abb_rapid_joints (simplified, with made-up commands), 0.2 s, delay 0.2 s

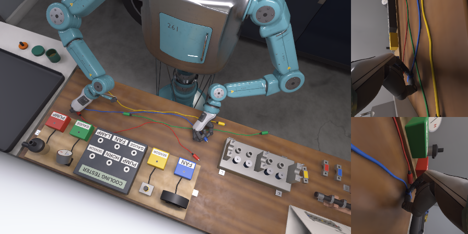R joints 56 48 -95 98 12 -94 75, 429 -392 5, -20 -62 -76, 95 -32 1, 3, tips 18 33 106, 18 59 108, 6 44 64. L joints 13 44 -61 120 -26 -67 26, 384 215 4, 41 50 -76, -79 62 -2, 3, tips 18 -33 106, 18 -59 108, 6 -43 65. Torso joints 366. Base. Camera 716 159 927, -38 -11 -92, -35 94 4
T_ROB_R: MoveAbsJ [56.3,47.5,-94.8,97.7,12.2,-94.0,74.5], v10, fine, tool0;
T_ROB_R: g_MoveTo 3.1;
T_ROB_R: Set_thumb [18.2,33.3,106.1];
T_ROB_R: Set_index [18.1,58.8,108.2];
T_ROB_R: Set_middle [6.2,44.0,64.0];
T_ROB_L: MoveAbsJ [12.8,43.9,-61.2,120.0,-25.7,-67.4,26.4], v10, fine, tool0;
T_ROB_L: g_MoveTo 2.8;
T_ROB_L: Set_thumb [17.9,-33.2,106.3];
T_ROB_L: Set_index [18.3,-58.7,107.8];
T_ROB_L: Set_middle [6.3,-43.4,64.6];
Set_torso [365.9];
Set_base [0.0,0.0,0.0];

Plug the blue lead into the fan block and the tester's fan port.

T_ROB_R: MoveAbsJ [56.4,55.1,-89.7,109.1,14.4,-89.9,80.4], v300, fine, tool0;
T_ROB_R: g_MoveTo 0.0;
T_ROB_R: Set_thumb [18.2,37.3,104.1];
T_ROB_R: Set_index [19.1,52.8,105.2];
T_ROB_R: Set_middle [6.2,44.8,63.2];
T_ROB_L: MoveAbsJ [10.6,47.8,-55.5,126.4,-20.1,-66.5,38.1], v150, fine, tool0;
T_ROB_L: g_MoveTo 0.0;
T_ROB_L: Set_thumb [18.8,-44.0,100.9];
T_ROB_L: Set_index [20.5,-47.8,101.6];
T_ROB_L: Set_middle [6.3,-44.4,63.0];
Set_base [-0.1,-0.1,0.0];
